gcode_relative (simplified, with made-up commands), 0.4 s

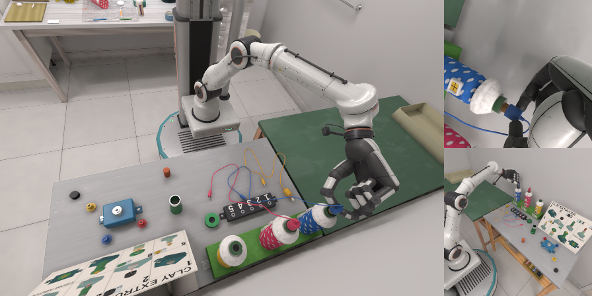R 837 83 231, 45 -79 -41, 79 57 -23, 7, tips 24 45 155, 25 84 157, 9 64 88, -14 61 79, -31 59 72. Base. Camera 860 -307 698, -50 30 -81, 34 93 13

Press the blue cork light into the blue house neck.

G91 G1 X0.1 Y0.4 Z-13.2 A0.0 B0.0 C0.0 S0.0
M100 (thumb) 1.1 7.7 -4.1
M100 (index) 1.3 -7.1 -4.1
